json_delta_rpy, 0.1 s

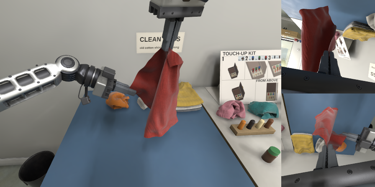R 485 -110 464, 19 7 -98, -34 94 1, 2. L 521 -13 301, 1 -89 -45, 100 0 0, 2. Base. Head -5 35. Camera 128 -8 567, 82 -7 -57, -9 -100 0

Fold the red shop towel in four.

{"right": {"position": {"x": 0.2, "y": -0.4, "z": -1.3}, "rotation": {"roll": -0.5, "pitch": -0.2, "yaw": 3.2}}, "left": {"position": {"x": -0.6, "y": 4.6, "z": 2.1}, "rotation": {"roll": 1.4, "pitch": -0.2, "yaw": -0.4}, "grip": 0.00}}
